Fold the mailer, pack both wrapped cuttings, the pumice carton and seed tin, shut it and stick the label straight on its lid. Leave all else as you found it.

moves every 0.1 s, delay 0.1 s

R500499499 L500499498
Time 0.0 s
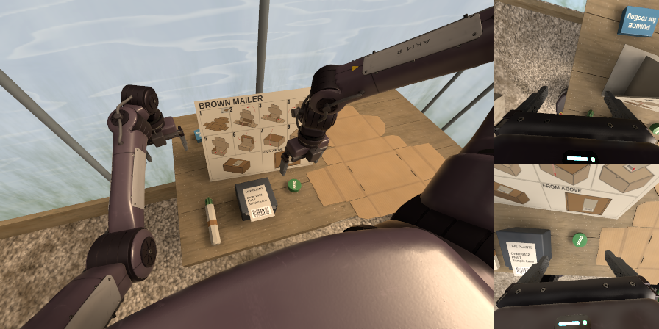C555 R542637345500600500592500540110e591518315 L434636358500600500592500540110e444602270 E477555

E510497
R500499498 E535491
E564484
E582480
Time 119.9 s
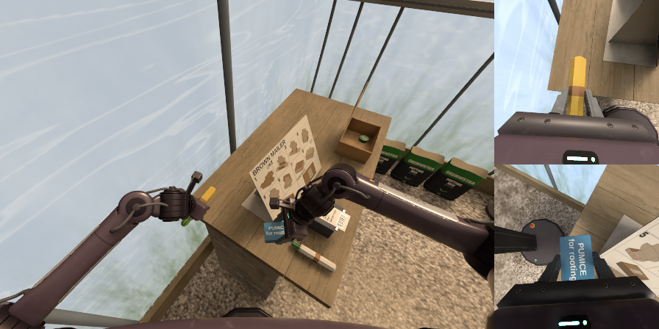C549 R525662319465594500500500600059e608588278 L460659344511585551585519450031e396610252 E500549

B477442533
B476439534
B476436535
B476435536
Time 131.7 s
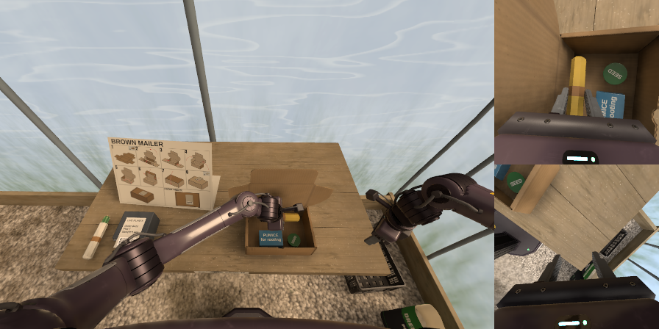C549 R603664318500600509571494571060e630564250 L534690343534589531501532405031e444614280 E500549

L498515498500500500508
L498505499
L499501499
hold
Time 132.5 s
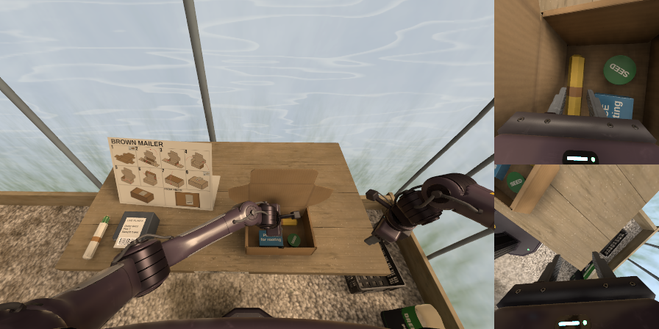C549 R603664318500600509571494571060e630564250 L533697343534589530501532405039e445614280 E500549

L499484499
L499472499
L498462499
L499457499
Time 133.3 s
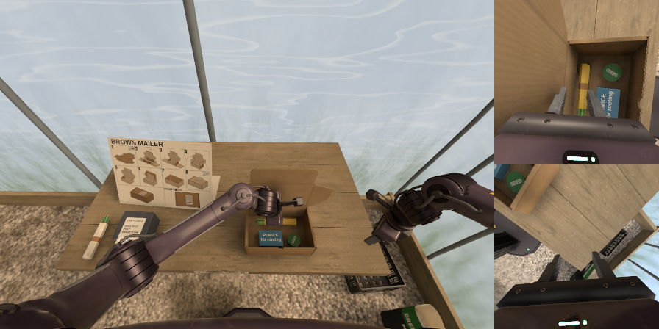C549 R603664318500600509571494571060e629564250 L525673341534589531501532405039e430615276 E500549

R497498498 L432497487
L434498488
L435498488500500500515
L435499489
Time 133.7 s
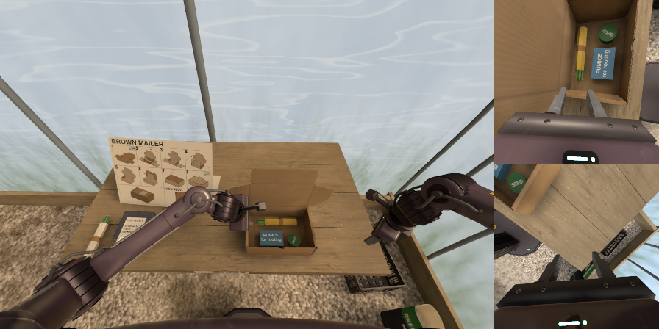C549 R603664318500600509570494571060e630564250 L493671335534589531501533405039e408612266 E500549

L435499489
L435499489
L434500490
L434501490499499500500
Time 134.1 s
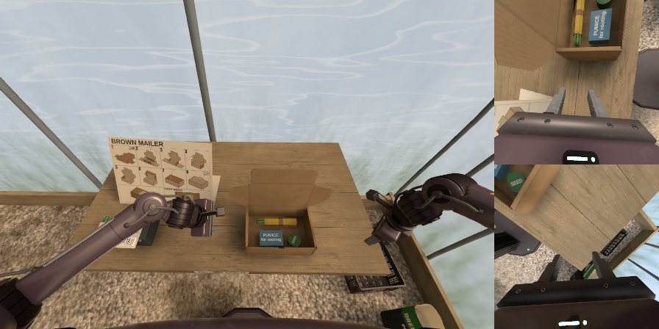C549 R603664318500600509571494571060e630564250 L464671331534589531501533405054e388600254 E500549

L435501490499495499500
L434501490497485499500
L433501490494476498500
L434501491493473497500
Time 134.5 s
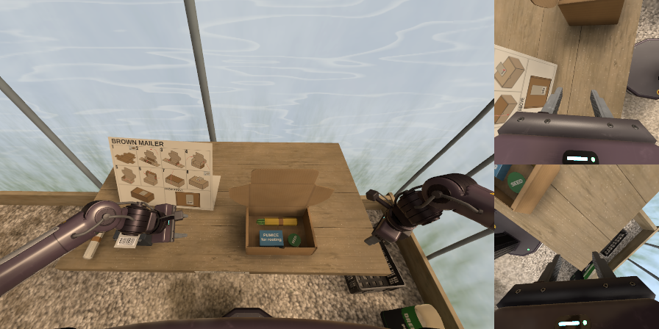C549 R603664318500600509571494571060e630564250 L438672327530590533516529406054e376583244 E500549

L434502491494472497500
L433502491494471498500
L433503491493472498500
L434504492493472497500
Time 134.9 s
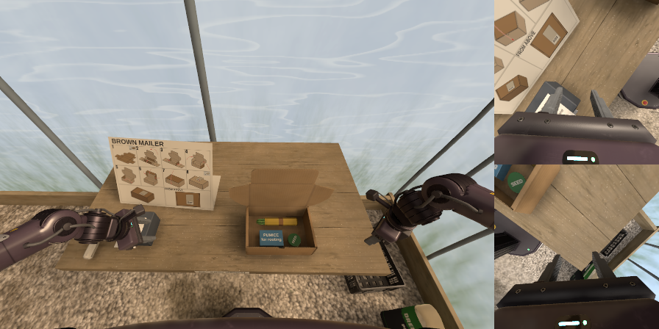C549 R603664318500600509571494571060e630564250 L409673324519592534556518419054e371567240 E500549

L434505492493472497500
L433506493494472498500
L434509494494472498500
L435515499493471498500
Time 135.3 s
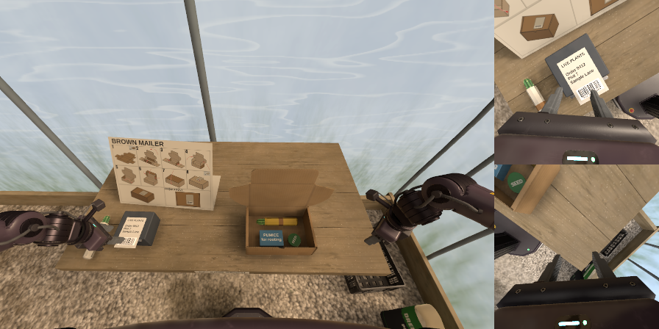C549 R603664318500600509571494571060e630564250 L379675321509595531586508450054e370563240 E500549

L440519503493471498500
L457518503493472497500
L474513502494475498500
L489506501496485499500
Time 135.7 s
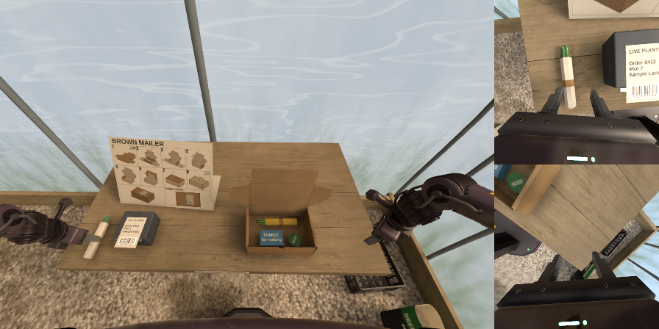C549 R604664318500600509571494571060e631564250 L356683322502597523600500491054e376580244 E500549

L498501500499495500500
L501498499500499501500
hold
hold
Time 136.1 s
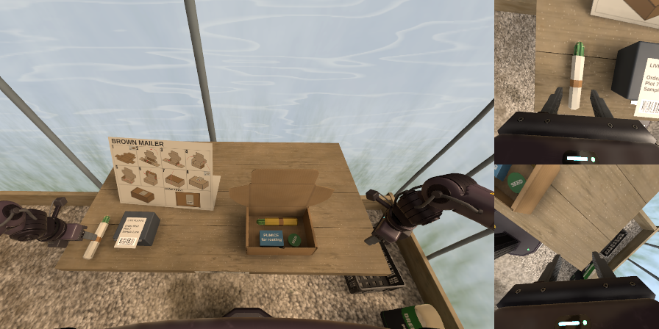C549 R603664318500600509571494571060e631564250 L354684322500598521600500500054e376581245 E500549

hold
L501500499
R501500500
R502500500
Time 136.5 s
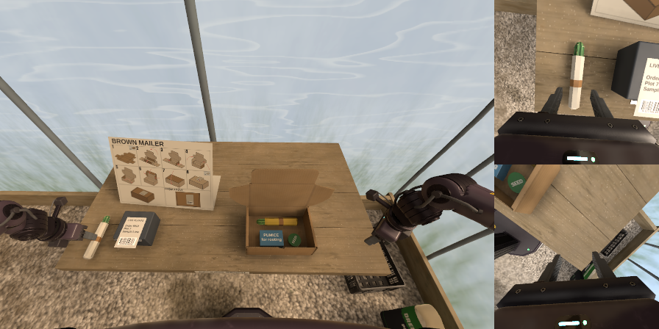C549 R604664318500600509571494571060e631564250 L354684322500598521600500500054e376581245 E500549

hold
hold
hold
L500512502500500500497
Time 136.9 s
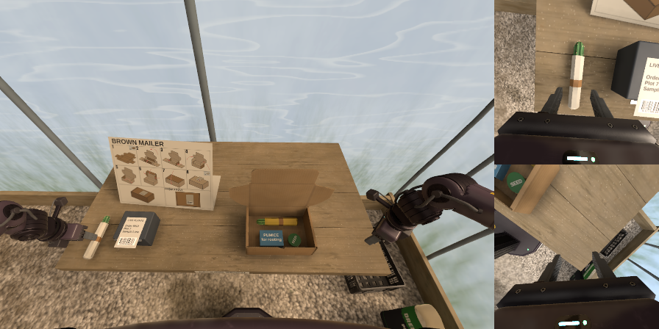C549 R604664318500600509570494571060e631564250 L354685322500598521600500500054e376581245 E500549

L499526505
L500531507500501500500
L500529507
L500521504500500500497
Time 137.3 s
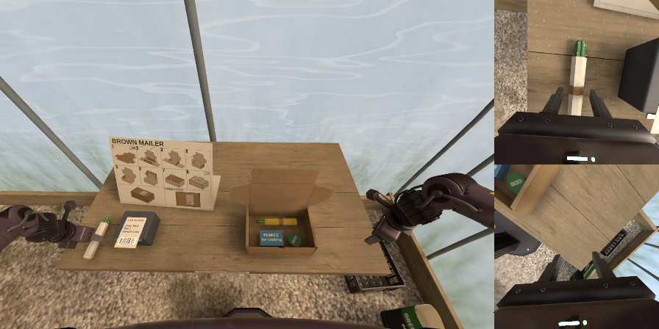C549 R604664318500600509571494571060e631564250 L354697325501598521600500499051e382591253 E500549

L500511501
L501504499500500501497
hold
L500499499501500500497
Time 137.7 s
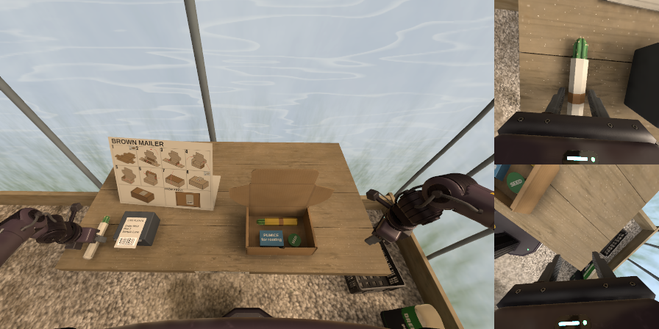C549 R604664318500600509571494571060e631564250 L354700326500598520600500499045e384593255 E500549

hold
L500499499500500500497
hold
L501499499500500500497
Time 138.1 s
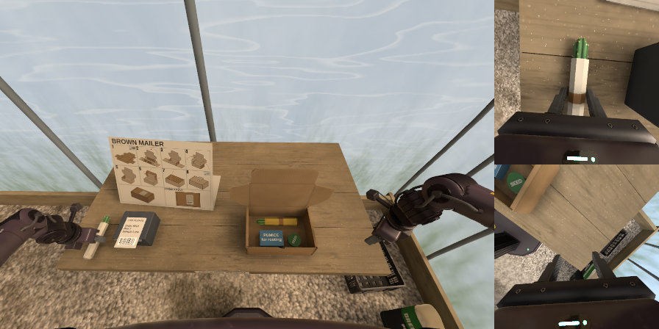C549 R604664318500600509571494571060e631564250 L354700326500598521600500499039e384593255 E500549

hold
L501499499500500500497
hold
L501499499500500500497
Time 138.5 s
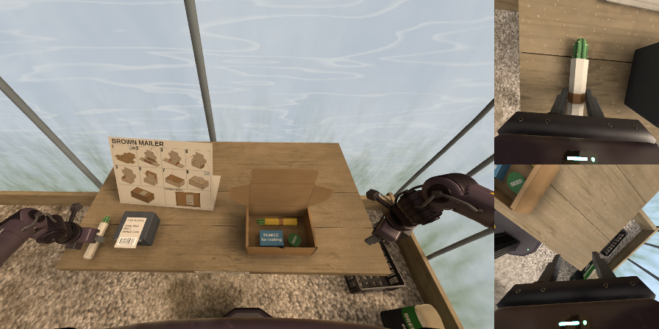C549 R604664318500600509571494571060e631564250 L354700326500598521600500499030e384593256 E500549

hold
L500499499500500500497
hold
hold
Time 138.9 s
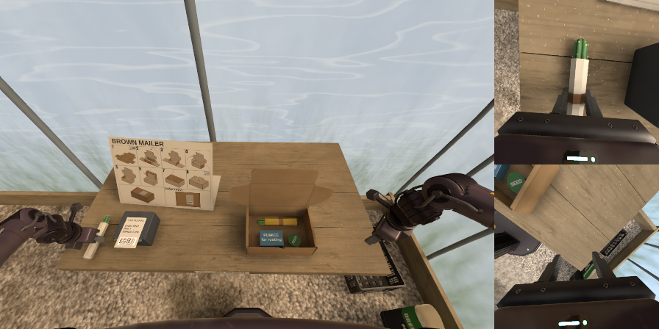C549 R604664318500600509571494571060e631564250 L354700326500598520600500499029e384593256 E500549

L501499498
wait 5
L501499499
L502499499
hold
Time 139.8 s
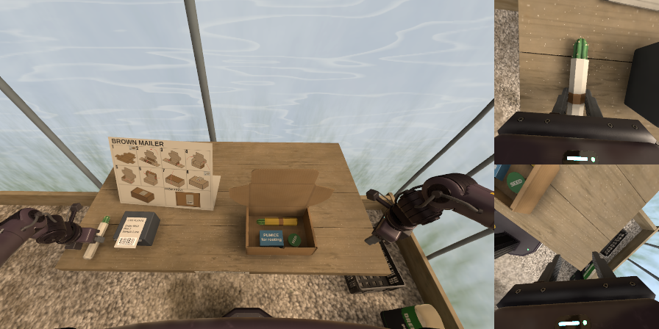C549 R604664318500600509571494571060e631564250 L354700326500598520600500499029e384593255 E500549

hold
hold
L500488499
L503476499
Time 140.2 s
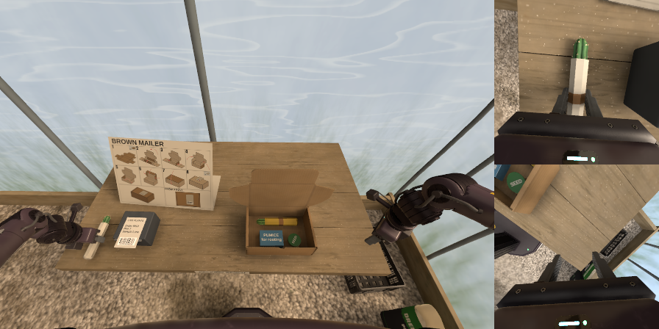C549 R604664318500600509571494571060e631564250 L354699326501598520600500499029e383592254 E500549

L516461501
L533452502
L546455501
L555464500
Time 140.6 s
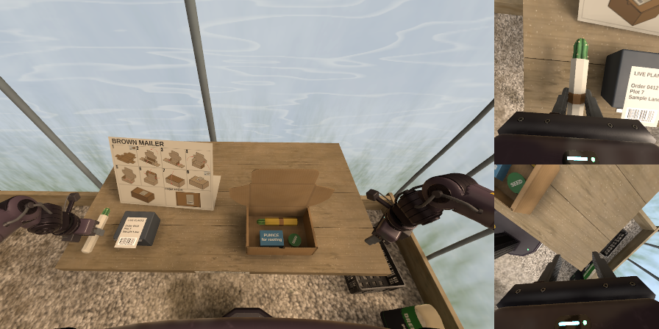C549 R604664318500600509571494571060e631564250 L367681327500598521600500499029e376582245 E500549

L560475500
L563484498
L565490497
L565493496
